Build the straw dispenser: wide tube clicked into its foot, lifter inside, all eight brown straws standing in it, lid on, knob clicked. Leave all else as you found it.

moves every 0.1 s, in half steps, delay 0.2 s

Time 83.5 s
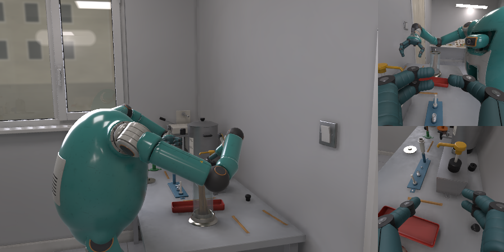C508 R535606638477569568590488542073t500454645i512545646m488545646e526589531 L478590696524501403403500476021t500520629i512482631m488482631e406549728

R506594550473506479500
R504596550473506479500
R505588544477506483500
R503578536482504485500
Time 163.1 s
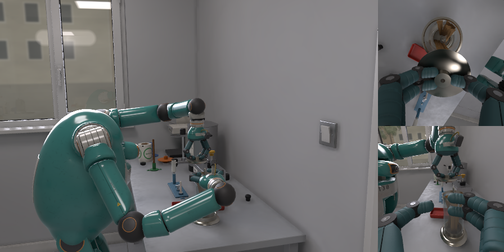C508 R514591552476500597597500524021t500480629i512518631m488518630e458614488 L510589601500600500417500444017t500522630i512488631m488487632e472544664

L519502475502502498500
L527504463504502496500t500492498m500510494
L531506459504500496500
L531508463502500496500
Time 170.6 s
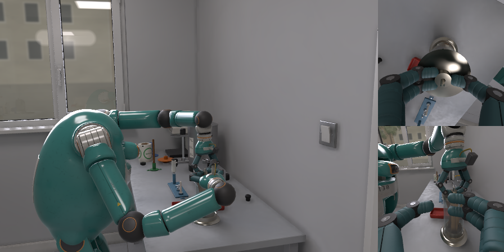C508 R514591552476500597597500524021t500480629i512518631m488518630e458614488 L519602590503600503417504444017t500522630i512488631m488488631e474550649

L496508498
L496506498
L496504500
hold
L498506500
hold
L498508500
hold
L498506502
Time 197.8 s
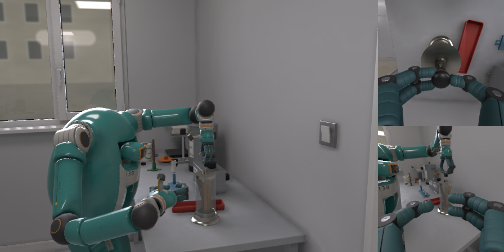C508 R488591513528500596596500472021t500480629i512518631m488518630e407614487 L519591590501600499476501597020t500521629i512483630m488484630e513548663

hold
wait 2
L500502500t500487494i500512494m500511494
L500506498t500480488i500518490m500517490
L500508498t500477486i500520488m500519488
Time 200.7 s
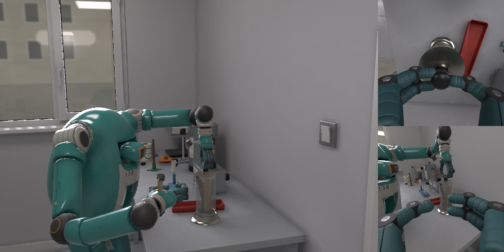C508 R488592513528500596596500472021t500480629i512518631m488518630e407614487 L519596589501600498476502597018t500520627i512485629m488485629e513550664

L500532502
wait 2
L500522502
L502512502
L502504502
L500496500
L500494500
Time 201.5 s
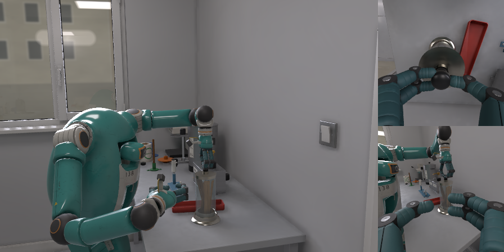C508 R488592513528500596596500472021t500480629i512518631m488518630e407614487 L519596589501600498476502597018t500520627i512485629m488485629e513550663

L500492500
Lt500477485i500521488m500520488
hold
hold
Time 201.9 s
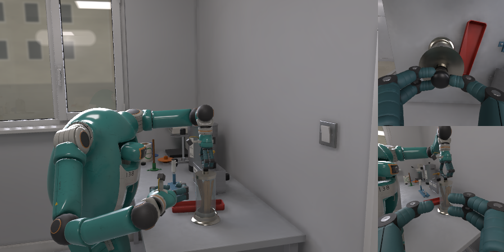C508 R488591513528500596596500472021t500480629i512518631m488518630e407614486 L519595589500600499476501597018t500519629i512484631m488484631e513550663

hold
L500504500
hold
L500506500
L500506500t500482489i500517491m500516491
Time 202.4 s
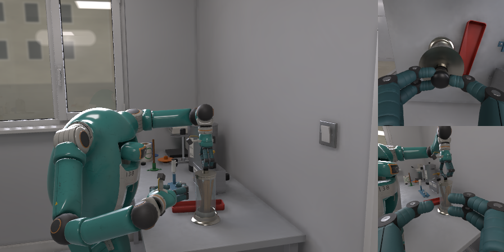C508 R488591513528500596596500472021t500480629i512518631m488518630e407614487 L519595589500600499476501597018t500519629i512484631m488484631e513550663

Lt500494497i500506498m500506498
Lt500501500i500499500m500499500
Lt500502500i500498500m500498500
Lt500502499i500497500m500496500
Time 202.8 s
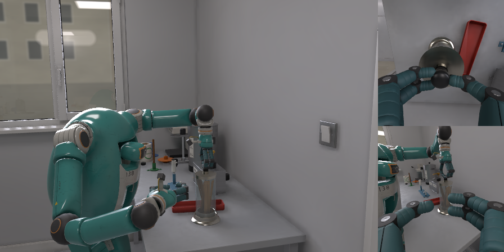C508 R488591513528500596596500472021t500480629i512518631m488518630e407614487 L519595589501600499476501597019t500520629i512484631m488484631e513550663

Lt500503499i500496500m500496500
Lt500510501i500488500m500489500
Lt500511502
Lt500507501i500493500m500493500
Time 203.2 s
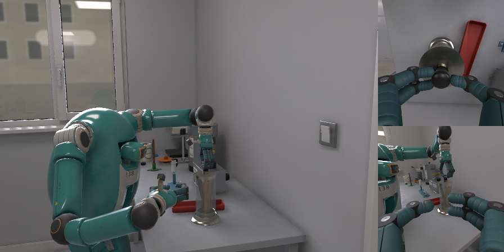C508 R488591513528500596596500472021t500480629i512518631m488518630e407614487 L519596589500600499476501597025t500523628i512481631m488481631e513550663

Lt500501500m500498500
Lt500497500
Lt500497500i500501500
hold
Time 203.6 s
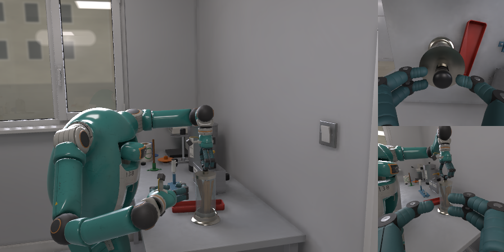C508 R488591513528500596596500472021t500480629i512518631m488518630e407614487 L519596589500600499476501597042t500531630i512471631m488472631e513550663

hold
L500498500
L500492500
L500480500
L492466498
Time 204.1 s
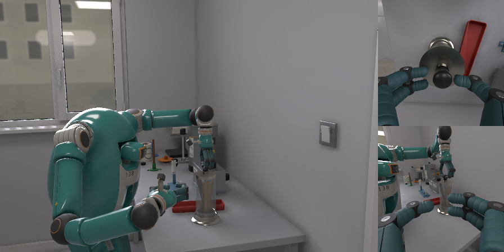C508 R488591513528500596596500472021t500480629i512518631m488518630e407614487 L519596589500600499476501597039t500529630i512472631m488472631e513550663

L478456495
L456452489e496448490
L436454484e494442486
L427456482
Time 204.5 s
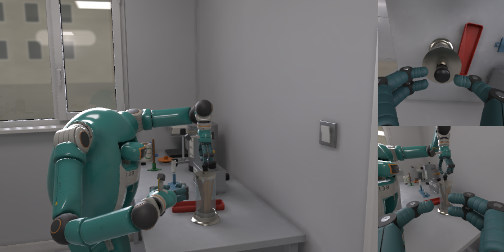C508 R488591513528500596596500472021t500480629i512518631m488518630e407614487 L516587589500600499476501597039t500529630i512472631m488472631e512543662

L429464482
L444472486
L462482491
L482492495
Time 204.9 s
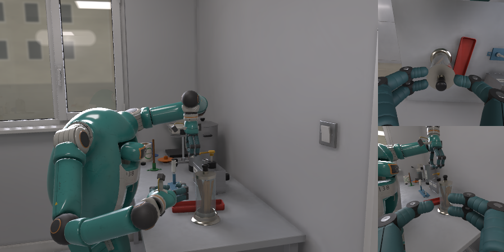C508 R488591513528500596596500472021t500480629i512518631m488518630e407614487 L502579585501600499476501597039t500529630i512472631m488472631e512537658

hold
hold
hold
hold
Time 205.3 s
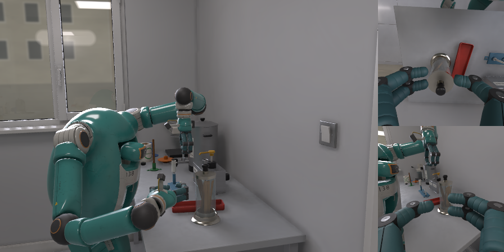C508 R488591513528500596596500472021t500480629i512518631m488518630e407614487 L497577584500600499476501597039t500529630i512472631m488472631e511535656

hold
hold
hold
hold
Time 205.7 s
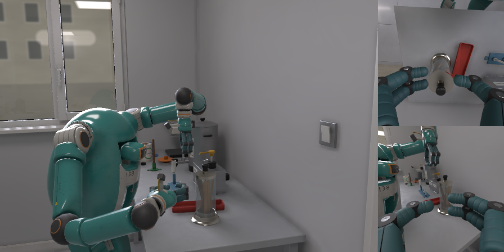C508 R488591513528500596596500472021t500480629i512518631m488518630e407614487 L497577584500600499476501597039t500529630i512472631m488472631e511535656

hold
hold
hold
hold
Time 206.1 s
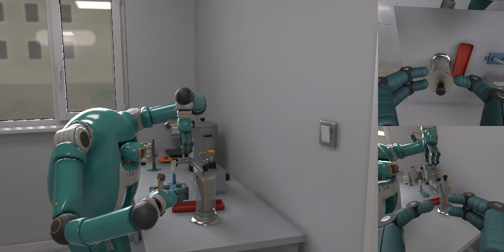C508 R488591513528500596596500472021t500480629i512518631m488518630e407614487 L497577584500600499476501597039t500529630i512472631m488472631e511535656

done
